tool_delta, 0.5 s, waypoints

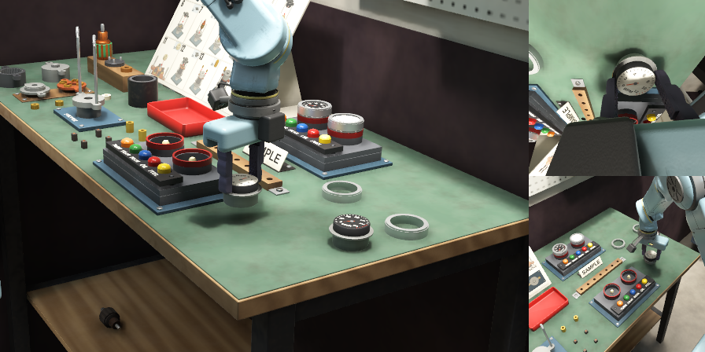R -3 436 1136, 0 100 0, -68 0 -73, 47. Camera 496, 1 36 93, 100 -3 0

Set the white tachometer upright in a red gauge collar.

R452501475500500420492
